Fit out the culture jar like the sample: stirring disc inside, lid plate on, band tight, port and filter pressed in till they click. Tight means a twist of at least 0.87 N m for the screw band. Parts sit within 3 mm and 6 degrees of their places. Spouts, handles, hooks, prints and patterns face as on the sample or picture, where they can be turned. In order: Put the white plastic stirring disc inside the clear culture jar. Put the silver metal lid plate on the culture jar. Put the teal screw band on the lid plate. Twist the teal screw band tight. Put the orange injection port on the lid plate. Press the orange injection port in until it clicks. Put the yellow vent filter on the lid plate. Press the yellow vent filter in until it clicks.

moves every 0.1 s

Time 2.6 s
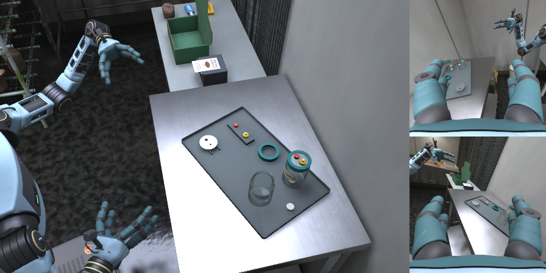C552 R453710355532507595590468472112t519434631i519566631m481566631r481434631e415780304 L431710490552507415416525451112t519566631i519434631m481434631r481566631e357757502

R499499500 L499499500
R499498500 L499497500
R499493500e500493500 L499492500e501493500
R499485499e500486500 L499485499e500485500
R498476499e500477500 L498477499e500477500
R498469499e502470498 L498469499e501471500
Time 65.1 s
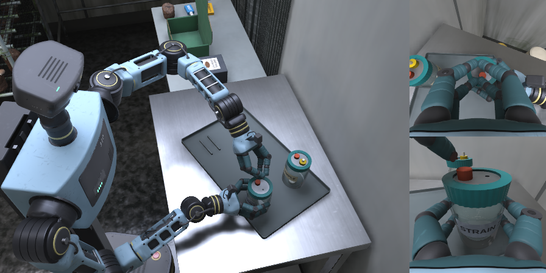C552 R542766398594518529530499405071t519456631i519543631m481543631r481456631e427763338 L541740406545567440420499440000t519507631i519493631m481493631r481506632e472707499

L496509564500485500500t500519500i500481500m500483500r500517498
L496515567500482500500t500518500i500481500m500482500r500518499
L496518567501480500500m500485500r500516500
L495520567501478500500t500505500i500493500
L496521567501478500500
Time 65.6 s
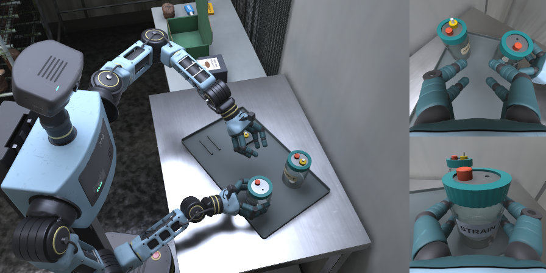C552 R542766398594518529530499405071t519456631i519543631m481543631r481456631e427763338 L541746433558567454438499421035t519526631i519475631m481476631r481524631e456704511

L496522567501478500500
L496523567501479500500t500499500i500501500
L496525566500480500500
L496525561500482500500
L497525553500485500500
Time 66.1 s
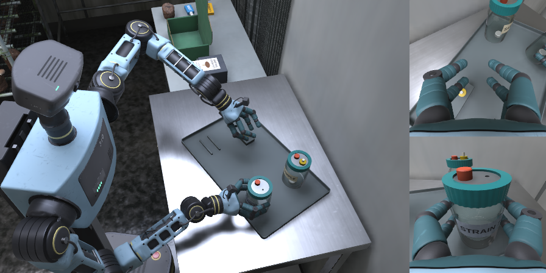C552 R542766398594517529530499405071t519456631i519543631m481543631r481456631e427763338 L540756459569567471461499408034t519525631i519475631m481475631r481525631e442700517

L497523539501490500500
L498519526501493500500
L498513514
hold
hold
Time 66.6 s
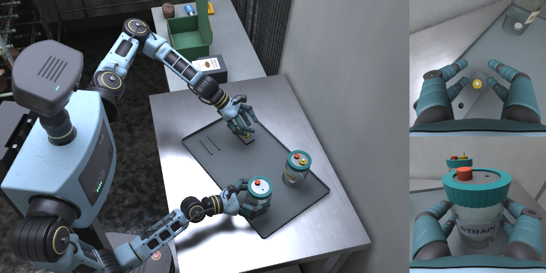C552 R542766398594517529530499405071t519456631i519543631m481543631r481456631e427763338 L540762468571567477469500405034t519525631i519475631m481475631r481525631e439698517

hold
hold
L499504499
L498509499
L498516500
L498519500
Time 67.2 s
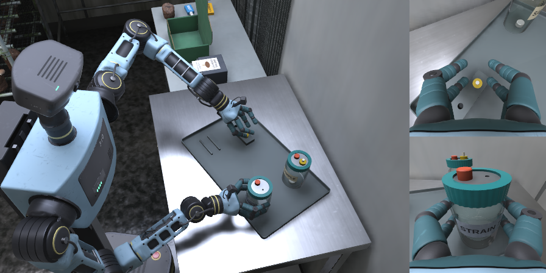C552 R542766398594517529530499405071t519456631i519543631m481543631r481456631e427763338 L540766468571567477469500405034t519525631i519475631m481475631r481525631e440699517

L498519500
L498515499t500495500i500505500m500506500r500495500
L498510499t500490500i500510500m500510500
L498505499t500496500i500504500m500505500r500495500
Lt500496500i500505500m500505500r500495500
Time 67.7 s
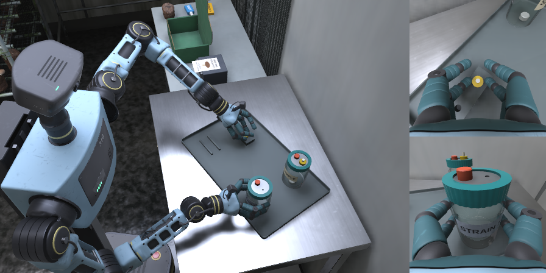C552 R542766398594517529530499405071t519456631i519543631m481543631r481456631e427763338 L540771468571567477469500405021t519518631i519481631m481481631r481521631e441701517

Lt500497500i500503500m500504500r500495500
L499501499t500499500i500501500m500501500r500497500
Lt500497499i500505498m500506498r500494498
Lt500495498i500509497m500510496r500490496
hold
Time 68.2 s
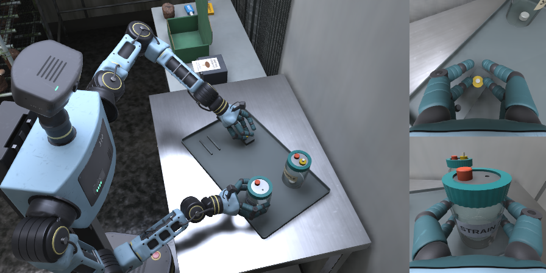C552 R542766398594517529530499405071t519456631i519543631m481543631r481456631e427763338 L539771468571567477469500405009t519513630i519488629m481483630r481517630e441701517

L499501500t500496499m500510497r500490497
Li500503499r500491497
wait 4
L499495499
L499488498
L499479494500501500500
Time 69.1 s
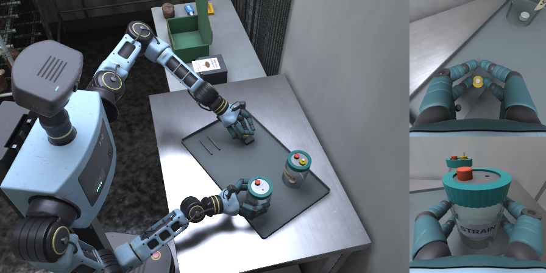C552 R542766398594517529530499405071t519456631i519543631m481543631r481456631e427763338 L540770468571567477469500405002t519511629i519492628m481484631r481517630e441701517

L500471486500503500500
L501467472500506500500
L502466458500509500500
L503465446500513500500
L503466439500515500500
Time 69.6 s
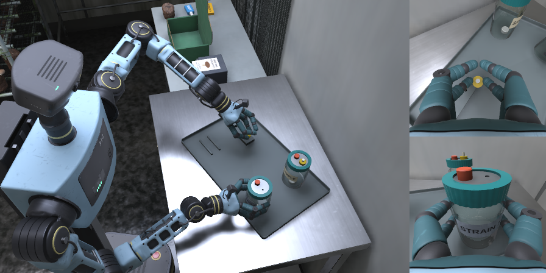C552 R542766398594517529530499405071t519456631i519543631m481543631r481456631e427763338 L540758458568567471462500408002t519511629i519492628m481484631r481517630e443700516

L503467436500518500500e531507490
L503469435499519500500
L504470434499520499500
L504472433499520499500
L504474432499520499500t500505502i500493503m500501500r500498500
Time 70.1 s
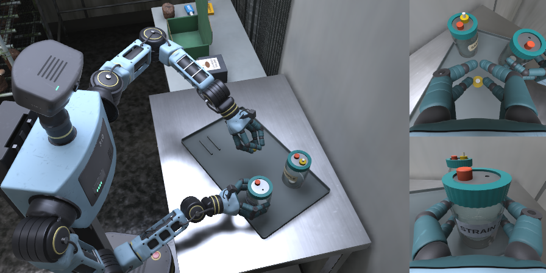C552 R542766398594517529530499405071t519456631i519543631m481543631r481456631e427763338 L542746432559567455440499420002t519511629i519492628m481484631r481517630e456704511

L504475432499520499500m500501501r500497501
L504478431499519500500t500504502m500502501
L504481431499517500500m500503500r500496500
L503487435499514500500m500504499
L502493442500511499500r500495499
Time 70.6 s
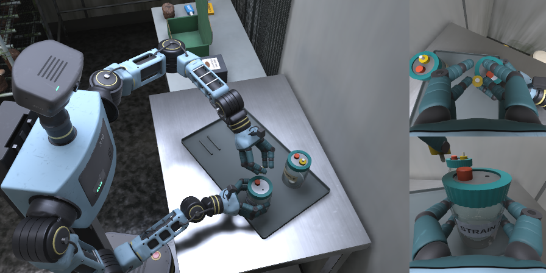C552 R542766398594518529530499405071t519456631i519543631m481543631r481456631e427763338 L544738405546566441422499437013t519515631i519486631m481482632r481517632e473707499

L501503457500508499500m500505499
L500509472500505499500
L499509486m500506498r500495498
L499506495r500494498
Lm500507498
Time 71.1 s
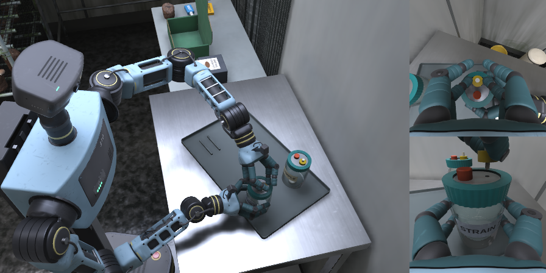C552 R542766398594518529530499405071t519456631i519543631m481543631r481456631e427763338 L544740394542566438418499443014t519515631i519486631m481483632r481517632e479709491

Lm500507498
Lm500507497r500493497
hold
Lm500507497
L499501500499501500500m500508497r500492497
L499503500
L499504500
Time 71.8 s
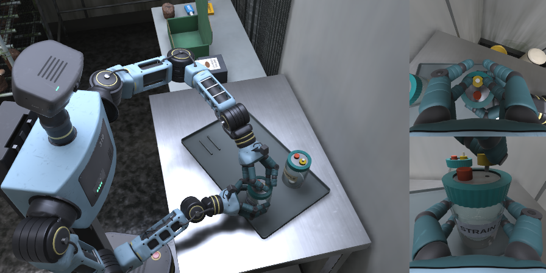C552 R542766398594517529530499405071t519456631i519543631m481543631r481456631e427763338 L545741394542566437417499444014t519515631i519486631m481483631r481517631e478709492

L499504499m500509497r500491497
L498504499
L498503499
hold
Lm500510497r500490497
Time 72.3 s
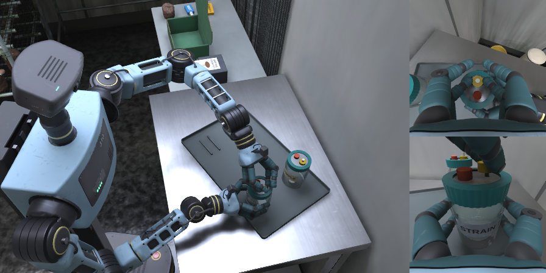C552 R542766398594517529530499405071t519456631i519543631m481543631r481456631e427763338 L545743394542566437417499444014t519515631i519486631m481483631r481517631e478710492

hold
hold
L499500499t500507500i500492500m500502497r500498497
L499501499m500501497r500499497
Lm500500497r500500497
Lm500500498r500500498
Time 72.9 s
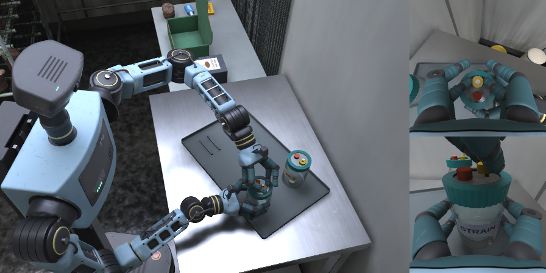C552 R542766398594517529530499405071t519456631i519543631m481543631r481456631e427763338 L545743394542566437417499444027t519522631i519479631m481482630r481518630e478710492

Lm500499499r500501499
Lm500499500r500501500
Lm500498501r500502501
Lm500497502r500503502
Lm500497502r500503502
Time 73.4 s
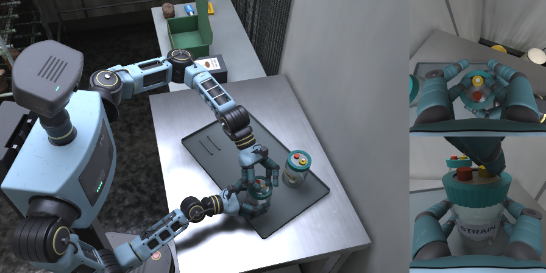C552 R542766398594517529530499405071t519456631i519543631m481543631r481456631e427763338 L545743394542566437417499444028t519522631i519478631m481480630r481520630e478710492

hold
L498496499
L499492499501500500500
L499487499
L499485498502500500500e505491496
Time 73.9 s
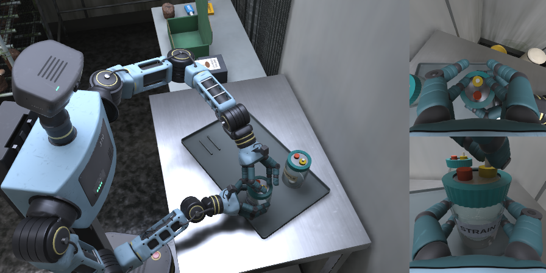C552 R542766398594517529530499405071t519456631i519543631m481543631r481456631e427763338 L545741394542566438417499444028t519522631i519478631m481478631r481522631e478710491

L499487498t500494500i500504500m500505500r500495500
L500492499
L501497500t500494500i500504500r500495500
L501498501t500494500i500504500m500505500r500495500
L501499501t500494500i500504500m500505500r500495500
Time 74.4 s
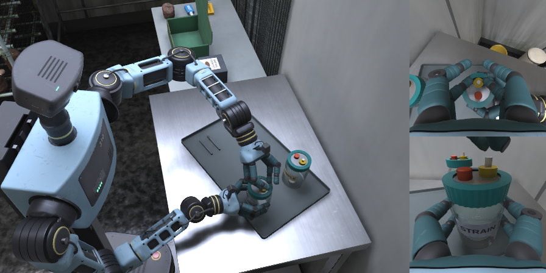C552 R542766398594517529530499405071t519456631i519543631m481543631r481456631e427763338 L545739394542567438417499444015t519514631i519483631m481484631r481516631e479707491

L501499501t500494500i500504500r500495500
L501499501t500494500i500504500m500505500r500495500
Lt500494500i500504500m500505500r500495500
L500501500t500494499i500504500r500495500
L499504500i500504500m500505500r500495500
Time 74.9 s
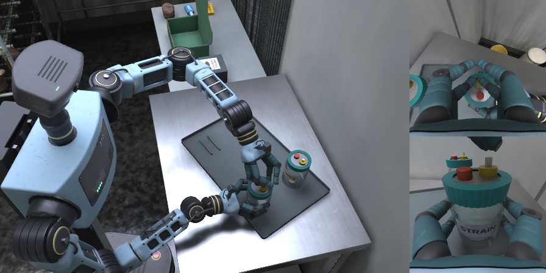C552 R542766398594517529530499405071t519456631i519543631m481543631r481456631e427763338 L546739395542567438417499444001t519505631i519488631m481490631r481509631e479707491

L499508500t500498500i500504500m500505500r500495500
L499510499i500504500m500505500r500496500
L499511499i500505500
L498512499i500505500r500499500
L499513500t500498499i500502499m500503499r500498499
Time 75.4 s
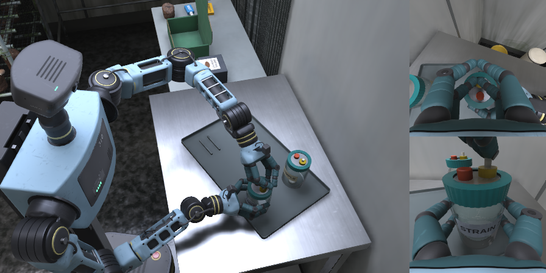C552 R542766398594518529530500405071t519456631i519543631m481543631r481456631e427763338 L546741394542566438417500444000t519505632i519492632m481493632r481505631e479708491

Lt500495498i500505497m500507497r500495498
hold
L500512501t500496498
Li500505498
Lm500506497r500497499
L500510502i500505498
L500505502
